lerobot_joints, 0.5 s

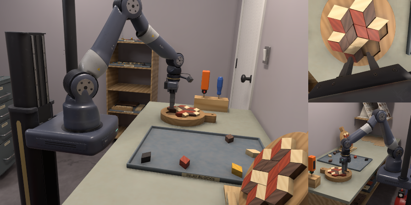R joints -44 38 86 1 55 42, 390 325 75, 0 1 -100, 3 -100 -1, 42. Torso joints 515. Base. Camera 513 -855 404, -17 95 -27, 98 19 4
{"j1.pos": -44.2, "j2.pos": 38.3, "j3.pos": 86.4, "j4.pos": 0.6, "j5.pos": 55.1, "j6.pos": 42.3, "grip.pos": 38, "t1.pos": 514.7, "forward.pos": 0.0, "left.pos": 0.0, "turn_left.pos": 0.0}

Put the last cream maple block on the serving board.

{"j1.pos": -31.9, "j2.pos": 38.8, "j3.pos": 83.6, "j4.pos": 0.7, "j5.pos": 57.6, "j6.pos": 28.8, "grip.pos": 40, "t1.pos": 514.6, "forward.pos": 0.2, "left.pos": -0.1, "turn_left.pos": 0.0}
